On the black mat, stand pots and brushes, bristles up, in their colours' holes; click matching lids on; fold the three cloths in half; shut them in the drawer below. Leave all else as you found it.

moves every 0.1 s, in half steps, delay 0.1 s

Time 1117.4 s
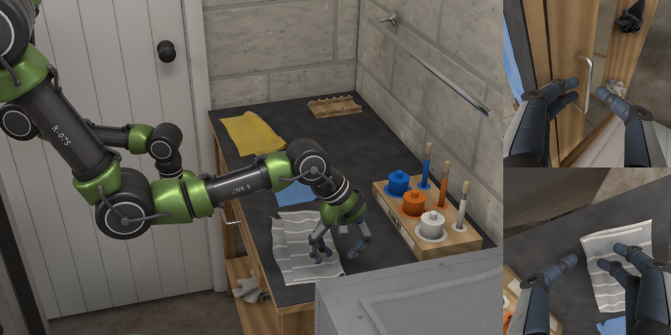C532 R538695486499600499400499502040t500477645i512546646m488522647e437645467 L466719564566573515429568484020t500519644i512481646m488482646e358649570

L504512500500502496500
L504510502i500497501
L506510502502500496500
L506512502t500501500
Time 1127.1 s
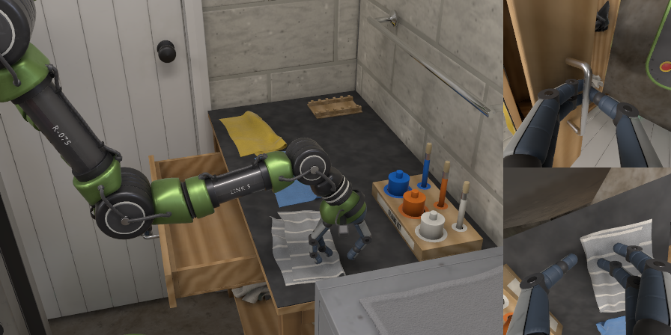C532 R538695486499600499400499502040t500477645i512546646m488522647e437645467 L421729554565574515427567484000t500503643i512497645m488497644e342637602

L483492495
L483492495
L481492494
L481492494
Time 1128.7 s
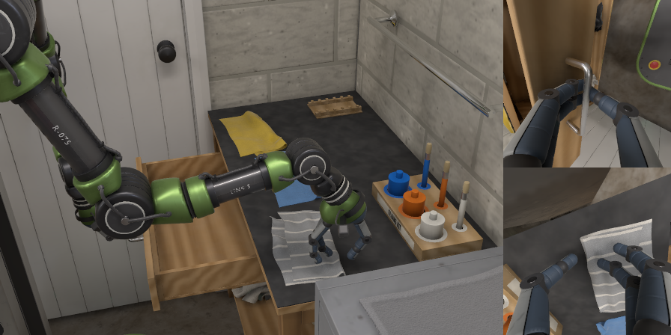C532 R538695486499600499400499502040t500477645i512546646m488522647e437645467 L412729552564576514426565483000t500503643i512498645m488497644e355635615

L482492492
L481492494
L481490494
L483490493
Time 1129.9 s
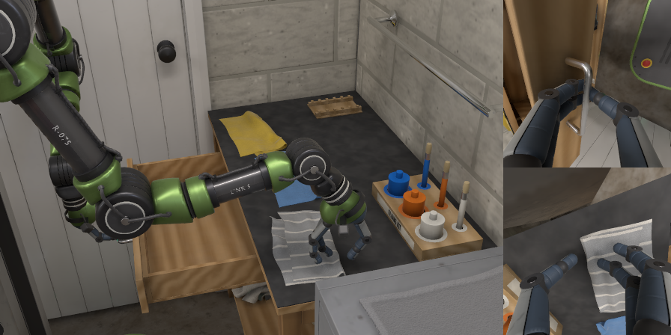C532 R538695486499600499400499502040t500477645i512546646m488522647e437645467 L406729551563577514425564483000t500503643i512498645m488497644e367634620

L498500499
hold
hold
L496496498t500478486
hold
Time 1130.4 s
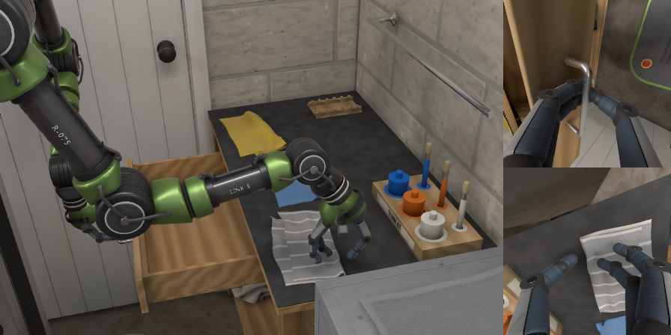C532 R538695486499600499400499502040t500477645i512546646m488522647e437645467 L406729551563577514425564482000t500502643i512498645m488497644e366634619

Lt500487492i500511494m500509495
Lt500498499i500502499m500502499
Lt500502500i500498500m500498500
Lt500506500i500493500m500494500
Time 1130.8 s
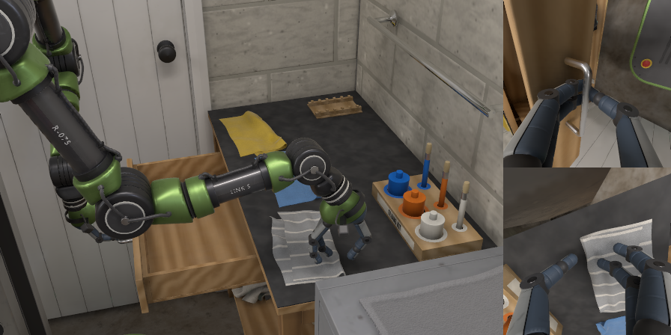C532 R538695486499600499400499502040t500477645i512546646m488522647e437645467 L406729551563577514425564482000t500504643i512497645m488496645e366634620

Lt500515501i500485501m500485501
Lt500516502i500485501m500486502
Lm500489502
Lt500505501m500495501
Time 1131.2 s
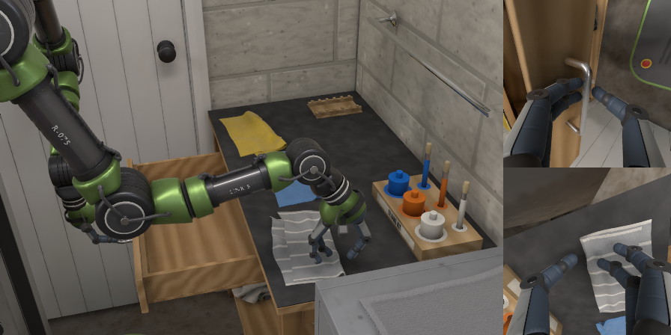C532 R538695486499600499400499502040t500477645i512546646m488522647e437645467 L406729551563577514425564482017t500518645i512484646m488484646e366634620

L498496499
L493488497
L489482495
L487478495499502502500
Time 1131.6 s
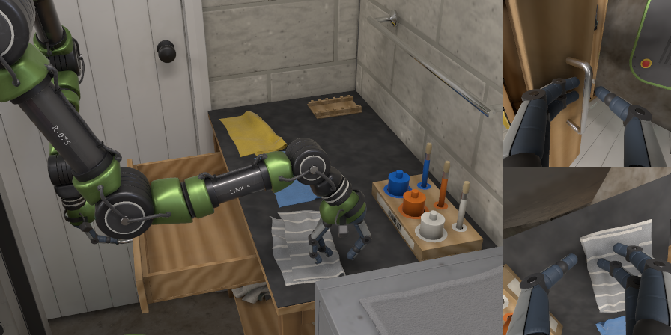C532 R538695486499600499400499502040t500477645i512546646m488522647e437645467 L405727550563577514425564482023t500520645i512480646m488481646e368634621

L486478496
L486478496500500504500
L487478495500500504500
L487478495500500506500
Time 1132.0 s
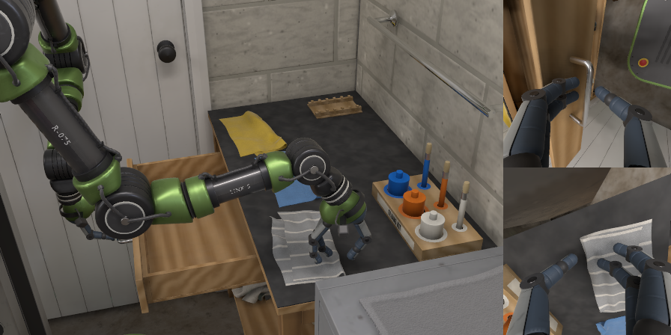C532 R538695486499600499400499502040t500477645i512546646m488522647e437645467 L403724550561578514424563483023t500520645i512480646m488481646e370633622

L489476495
L489476495498500506500
L491476496498500506500
L493476497500500506500
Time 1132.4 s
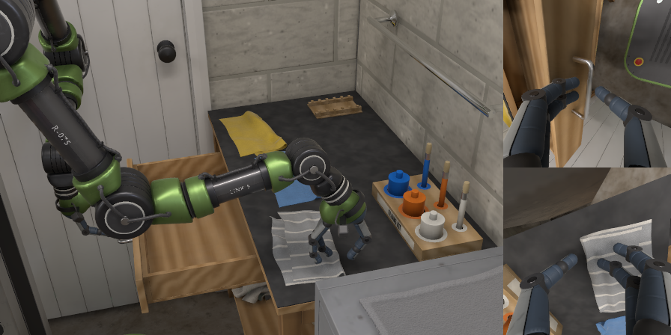C532 R538695486499600499400499502040t500477645i512546646m488522647e437645467 L401720549558580513422560482023t500520645i512480646m488481646e370632624

L493476497500500506500
L493478497
L493480497498500504500
L495484496498500504500
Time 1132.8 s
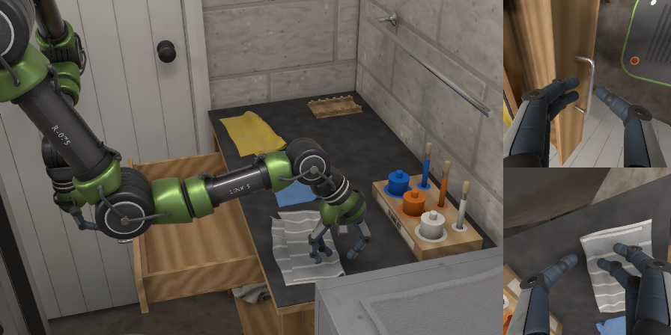C532 R538695486499600499400499502040t500477645i512546646m488522647e437645467 L400716549556582512420557482023t500520645i512480646m488481646e368631624

L497488497
hold
hold
hold
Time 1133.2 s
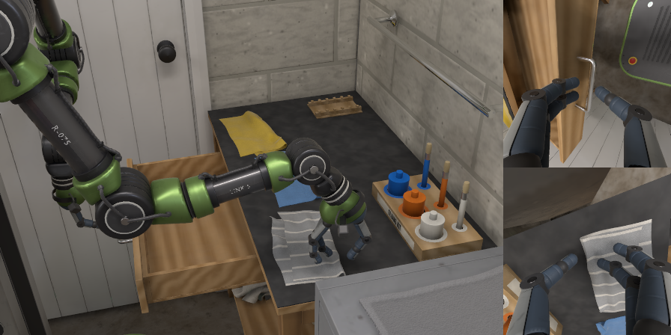C532 R538695486499600499400499502040t500477645i512546646m488522647e437645467 L400715549555583512419556482023t500520645i512480646m488481646e366631625

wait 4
L497500497
hold
hold
L498500499
hold
Rt500491500i500486500m500509500 L500498500t500503500i500497500m500497500
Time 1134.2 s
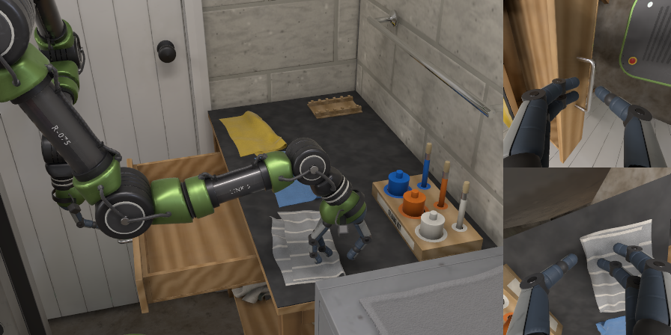C532 R538695486499600499400499502040t500477645i512546646m488522647e437645467 L400715548555583512419556482023t500520645i512480646m488481646e367631624

Rt500490500m500510500 L503482497501502503500t500512500i500489500m500489500
L510460496505506504500t500512500i500488500m500488500
Ri500495500 L524442490505516504500m500490500
L538436488504528502500t500504500
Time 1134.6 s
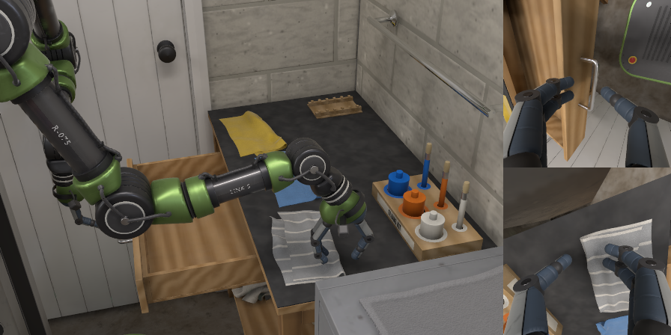C532 R538695486499600499400499502047t500468645i512533647m488531647e437645467 L401711548554584512418555484042t500531645i512471646m488471647e364631624

L548448483500536496500
L553466483498542490500
L553482481495544487500
L553488481494546484500
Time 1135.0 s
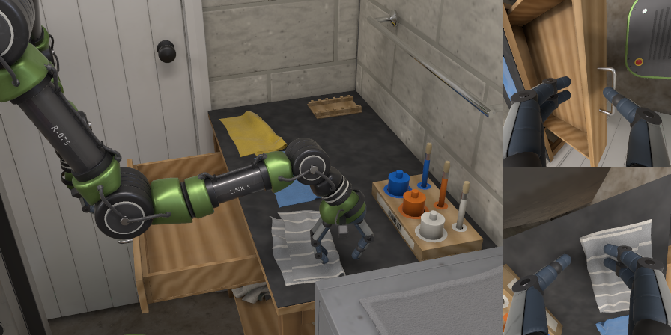C532 R538695486499600499400499502048t500467645i512532647m488532647e437645467 L410703545557582497418557504047t500533645i512468646m488468647e346631616

L554488479494546484500
L555488482494546484500
L558488481495546485500
L560490482497546486500
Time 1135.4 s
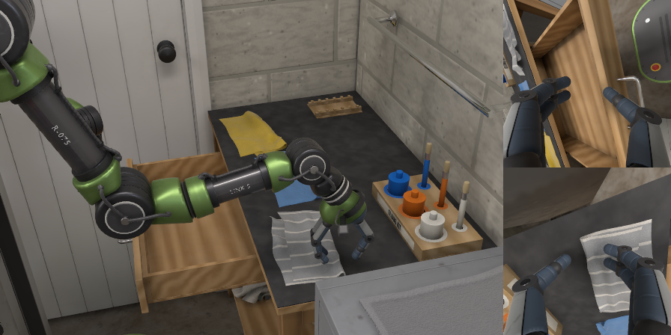C532 R538695486499600499400499502048t500467645i512532647m488532647e437645467 L420701541561576478427565522048t500533645i512468646m488468647e335632604

L563490483502546486500
L565490486504546484500
L566490487505544483500
L566490487505544483500
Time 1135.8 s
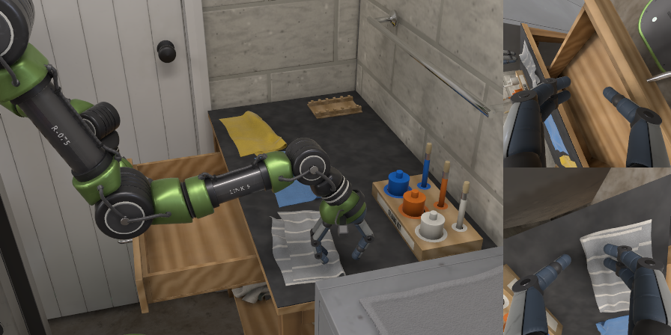C532 R538695486499600499400499502048t500467645i512532647m488532647e437645467 L430699538559572464439569539048t500533645i512468646m488468647e332635593

L566490487505544483500
L566490487506546485500
L566490487508546486500
L568490488508544486500
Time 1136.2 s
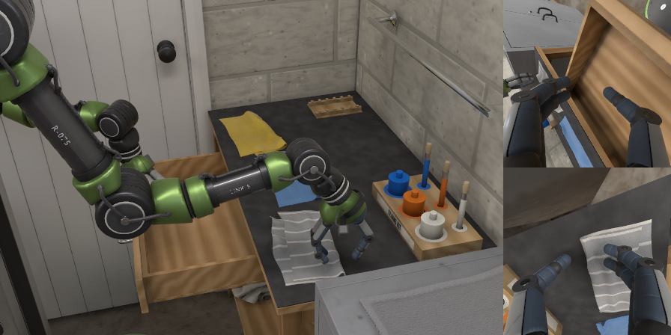C532 R538695486499600499400499502048t500467645i512532647m488532647e437645467 L442698536554568451459573555048t500533645i512468646m488468647e336640582

L567490489511544485500
L567490491514542487500
L565490490517542485500
L565490490517542485500
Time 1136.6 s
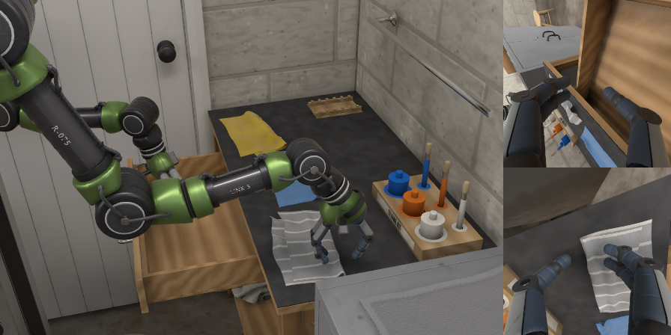C532 R538695486499600499400499502048t500467645i512532647m488532647e437645467 L455696533544568441484571569048t500533645i512468646m488468647e349646574

L565490490517542485500
L567488491519542486500
L567490491519542486500
L567490491520542489500
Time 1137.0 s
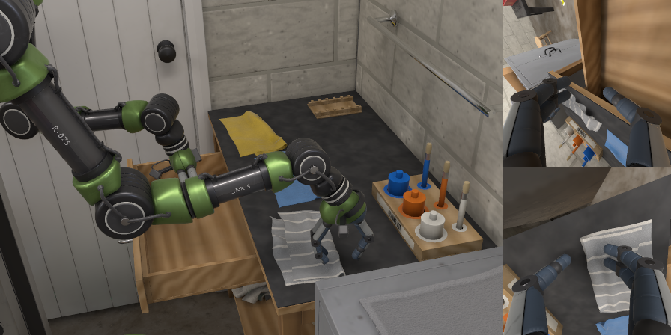C532 R538695486499600499400499502048t500467645i512532647m488532647e437645467 L466694532535571438508563577048t500533645i512468646m488468647e361650570

L566490493522542490500
L568490494524540490500
L567490496525538491500
L565490495527538492500
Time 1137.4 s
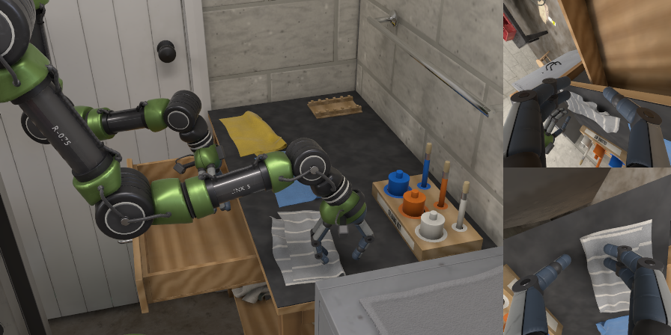C532 R538695486499600499400499502048t500467645i512532647m488532647e437645467 L478693531524577441531552580048t500533645i512468646m488468647e375651567

L564490497527538492500
L565490495527538492500
L567490496527538492500
L567490496529538493500
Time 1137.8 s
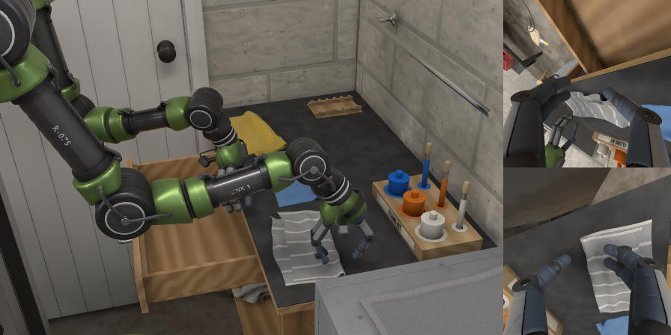C532 R538695486499600499400499502048t500467645i512532647m488532647e437645467 L489692530515585450551537578048t500533645i512468646m488468647e389651564

L564490497531536494500
L562492498532536496500
L560494497533534499500
L560494497533534499500
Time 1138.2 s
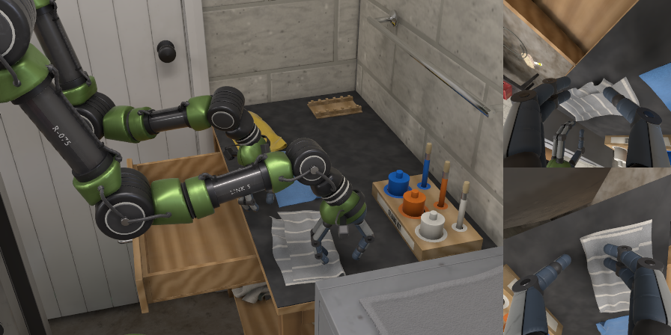C532 R538695486499600499400499502048t500467645i512532647m488532647e437645467 L499691530508592462566524571048t500533645i512468646m488468647e398649562

R497500501 L560494497533532499500
R496500500499500502500 L559494499535532500500
R493502501 L559496499535532500500
R493504501500500504500 L560496497535532500500
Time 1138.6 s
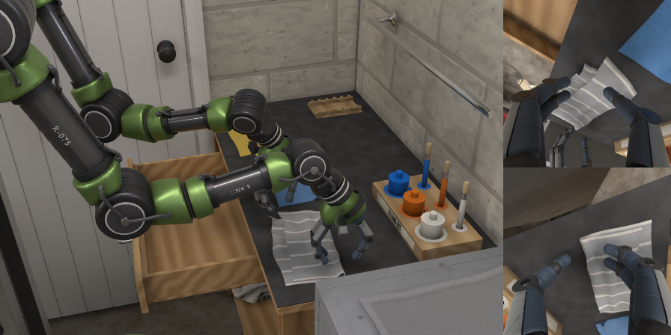C532 R538695486499600499400499502048t500467645i512532647m488532647e437645467 L509691530502598480579511560048t500533645i512468646m488468647e411645557

R492504503 L565500499530534502500
R492504503500500504500 L572504500524538504500
R490506502498500504500 L575514503515538506500
R490506502498500504500 L572522504505536509500
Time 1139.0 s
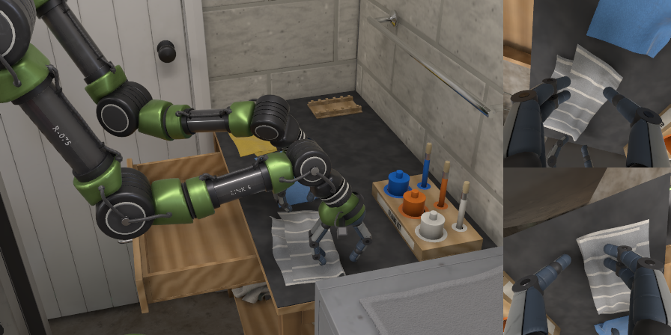C532 R537696486496600499400496502048t500467645i512532647m488532647e437645467 L523692530497600498591504541048t500533645i512468646m488468647e426637551

R490506502498500504500 L554528505500526506500
R490504502 L531528504498516504500
R490504502498500504500 L513524501
R490502502 L504518502498502499500
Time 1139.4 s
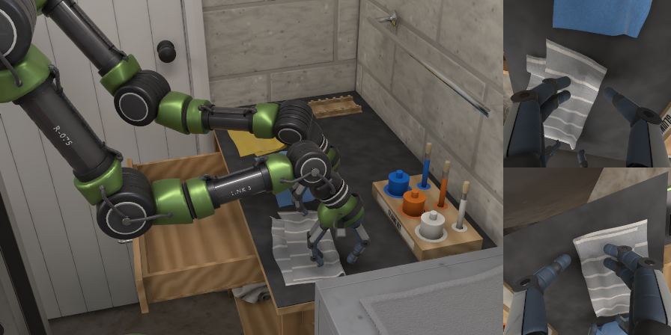C532 R536698486494600499400494502048t500467645i512532647m488532647e437645467 L530697531493600499595507529048t500533645i512468646m488468647e434632550

L502510501
L499506502
hold
R499500502
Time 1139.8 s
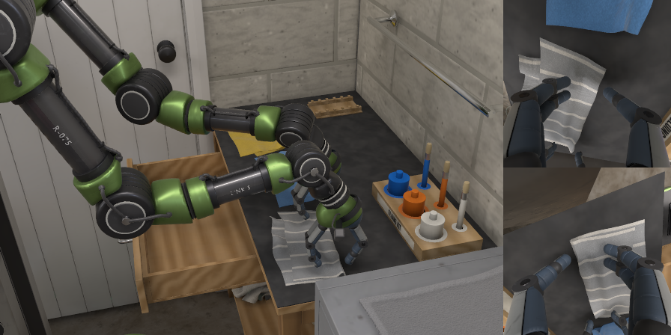C532 R535698487493600498400493502048t500467645i512532647m488532647e437645467 L530699531493600499595507529048t500533645i512468646m488468647e435631550

hold
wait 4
L497498503
hold
hold
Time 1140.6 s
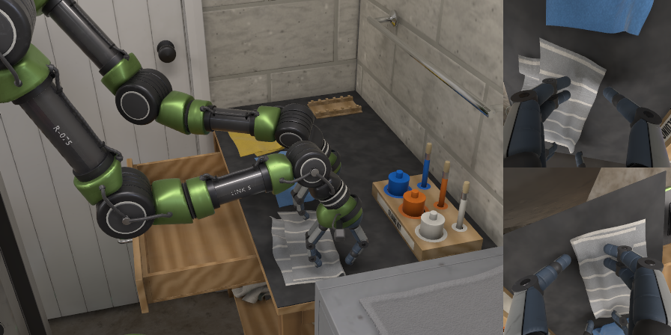C532 R535698487493600498400493502048t500467645i512532647m488532647e437645467 L530699531493600499595507529048t500533645i512468646m488468647e434632551

L499496502
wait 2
L497498501
L496500500
R496500500 L496502500
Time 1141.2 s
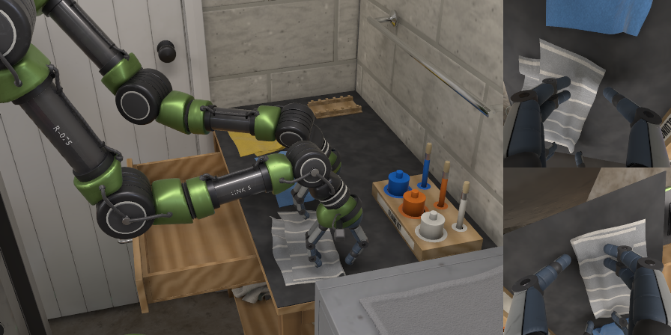C532 R535698487493600498400493502048t500467645i512532647m488532647e437645467 L530698531493600499595507529048t500533645i512468646m488468647e434632551

R496502500 L496504500
R496504500 L496504500
R497506501 L496506500
R497506501 L497506501
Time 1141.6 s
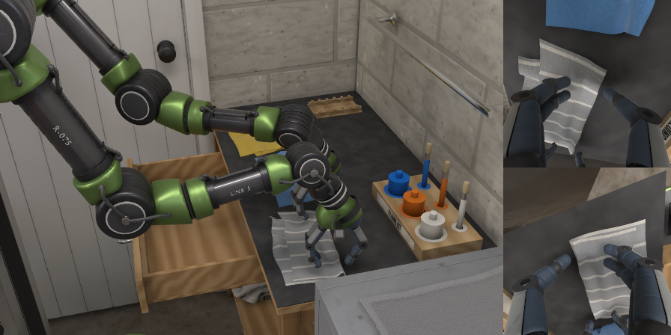C532 R535699487493600498400493502048t500467645i512532647m488532647e437645467 L530699531493600499595507529048t500533645i512468646m488468647e434632551

R497506501 L497506501
R497504501 L497504501
R497504501 L497504501
R497504501 L497506501
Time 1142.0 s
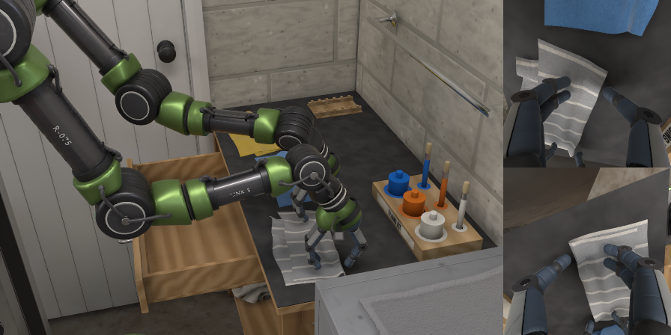C532 R535700487493600498400493502048t500467645i512532647m488532647e437645467 L530701531493600499595507529048t500533645i512468646m488468647e434632551

R497504501
R498504499 L497504501
R498506499 L497504501
R497506501 L497506501
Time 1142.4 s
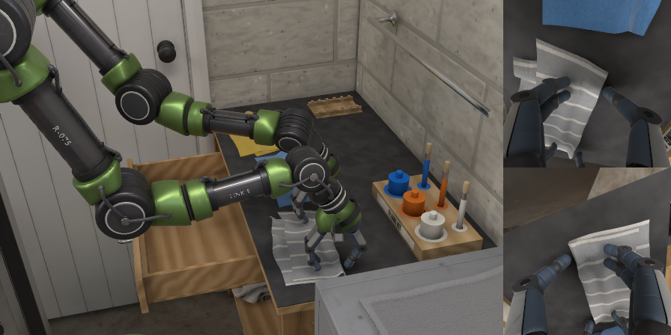C532 R535701487493600498400493502048t500467645i512532647m488532647e437645467 L530702531493600498595507529048t500533645i512468646m488468647e434632550

R497504501
L497502501
hold
hold
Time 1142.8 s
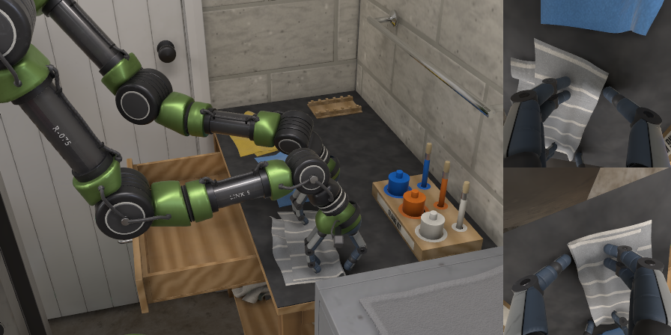C532 R535702487493600498400493502048t500467645i512532647m488532647e437645467 L530703531493600499595507529048t500533645i512468646m488468647e435631550

hold
R497500501 L497500501
R497502501
R497504501 L497502501
R497504501
R497504501 Lt500501500
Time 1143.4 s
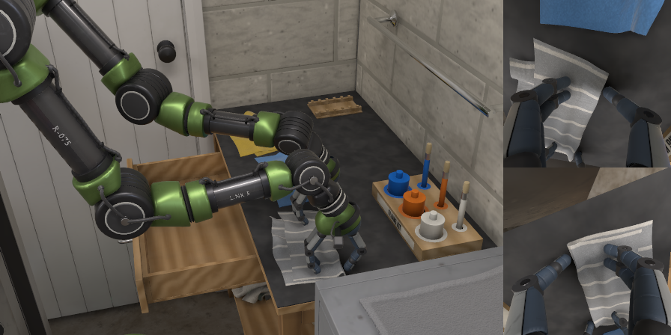C532 R534703487493600498400493502048t500467645i512532647m488532647e436645467 L530703531493600499595507529047t500533645i512468646m488468647e435631550

R497504501
hold
L497502501
Rt500499501
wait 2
Rt500504500i500495500m500495500 L496502500t500496500i500505500m500505500
R496504500t500505500 L494502500
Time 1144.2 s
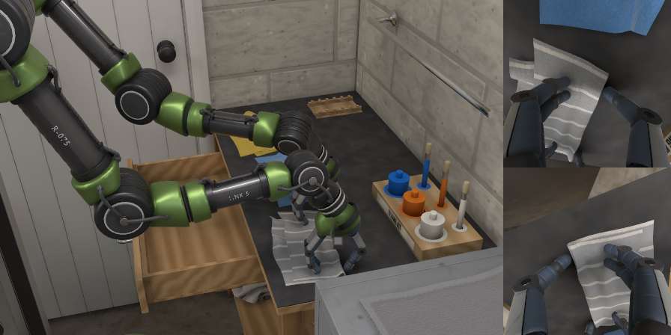C532 R535703487494600498400494502047t500468645i512532647m488532647e436645467 L530703531494600499595507529047t500533645i512468646m488468647e435631550

R494504500i500495500m500495500 L492502499m500505500
R491504501t500505500i500495500m500495500 L490502498t500496500i500505500m500505500
R489502500t500505500i500495500m500495500 L490502498t500495500i500505500m500505500
R489502500t500505500i500495500m500495500 L490502498m500505500
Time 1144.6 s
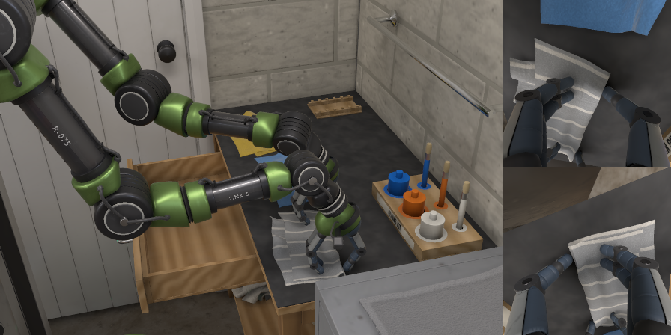C532 R534703487494600498400494502037t500470646i512525647m488525647e436646467 L529703531494600499595506529038t500530645i512475646m488475647e434632550

R489502500t500499500i500495500m500495500 L490502498t500495500i500505500m500505500
Rt500498500i500495500m500495500 L490502498t500495500i500505500m500505500
R491504501i500495500m500495500 L490502498m500505500
Ri500495500m500495500 L490502498t500495500i500505500m500505500
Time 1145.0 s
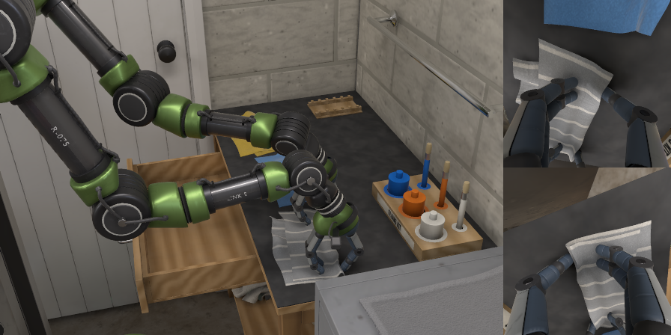C532 R533703487494600498400494502032t500470646i512520647m488519647e435646467 L528703531494600499595506529029t500526645i512480646m488481647e433633551

R491504501i500495500m500495500 L490504498t500495500i500505500m500505500
R491504501i500495500m500495500 L490504498t500495500m500505500
R491504501i500495500m500494500 L488502497t500495500i500505500m500505500
R491504501i500495500m500494500 L487504499t500495500i500505500m500505500
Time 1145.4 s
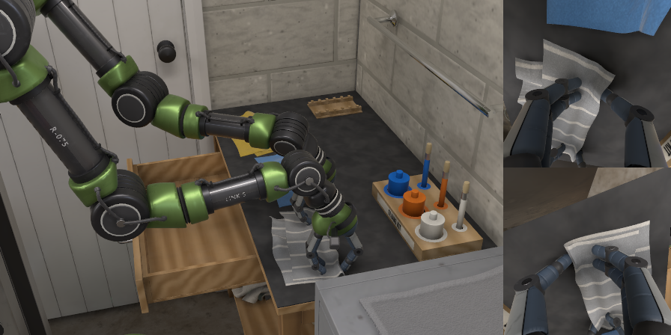C532 R533703487494600498400494502029t500469646i512515647m488514647e435646467 L528703530494600499595506529021t500523646i512484647m488485647e432633551

R491504501t500501500i500495500m500494500 L487504499t500495500i500505500m500505500
Rt500501500i500495500m500494500 Lt500495500i500505500m500505500
Rt500501500i500495500m500494500 Lt500494500i500505500m500505500
Rt500501500i500495500m500494500 Lt500494500i500505500m500505500
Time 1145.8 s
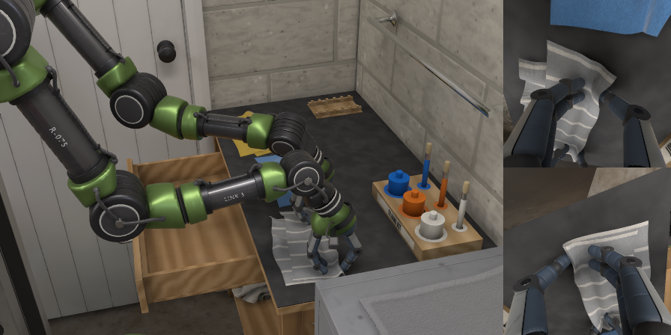C532 R533703487494600498400494502024t500467646i512509647m488508647e434646467 L527703530494600499595506529012t500519646i512489647m488491647e431634551

Rt500501500i500495500m500494500 Lt500494500i500506500m500505500
Ri500495500m500495500 Lt500493500i500506500m500505500
R496502500t500501500i500494500m500496499 Lt500493499i500506499m500506499
Rt500510498i500494497m500493496 L496504498t500493499i500507499m500505500
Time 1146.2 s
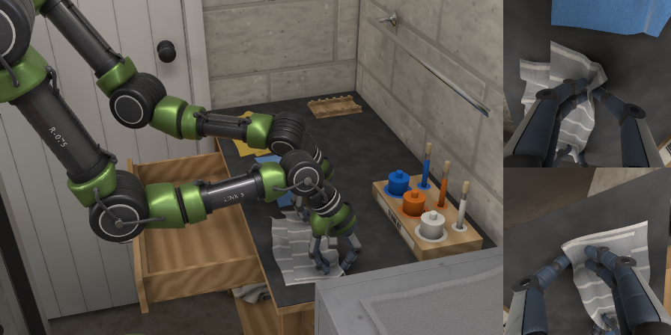C532 R532703487494600498400494502019t500466646i512503647m488502647e434646467 L527703530494600499595506529002t500514647i512494648m488496647e431634551

R496504500t500522494i500487493m500485492 Lt500492499
Rt500531489i500481488m500480488 Lt500495498i500503499m500503499
Rt500525490i500483490m500483490 L494504500t500483492i500512494m500513493
Ri500484492m500486492 L494502500t500473485i500520489m500521488
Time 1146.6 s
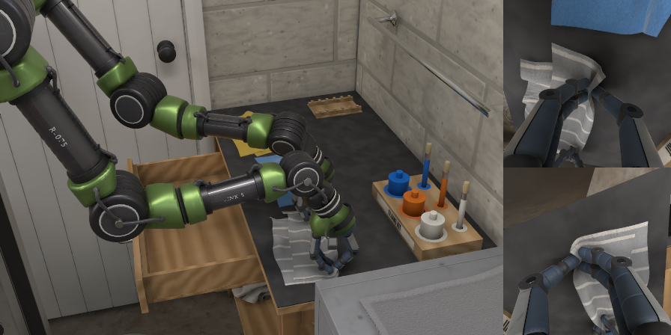C532 R532703487493600498400493502000t500480642i512495643m488493643e434646467 L527703530494600499595506529000t500513647i512496648m488497648e431634551

R498502499 L496502500t500469481i500524486m500525485
Ri500485492 Lt500469482m500524486
Rt500520492
Li500523487
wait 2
R498488499 L496488500
R496474500 L491472501
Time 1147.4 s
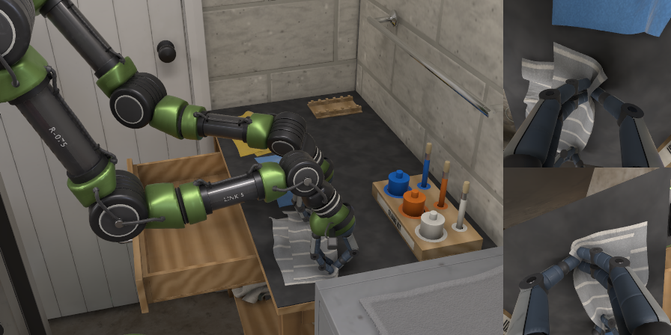C532 R532703487493600498400493502000t500480643i512494643m488493643e434646467 L526703530493600498595507529000t500512646i512497647m488498647e431634551

R487454501 L480454500501502498500
R473440502501500498500 L468440499502504496500
R462432503502500496500 L454438500500504494500
R453434504502500496500 L448438500501504492500
